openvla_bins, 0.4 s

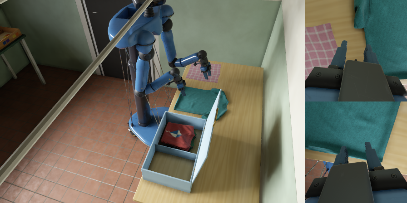R 260 -73 1981, 38 69 61, 3 66 -75, 42. L 486 -221 2075, 35 74 58, -61 65 -45, 42. Base. Camera 1469, -7 -71 -70

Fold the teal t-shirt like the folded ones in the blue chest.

140 115 138 149 153 154 126 166 130 121 115 92 108 128 128 128 128
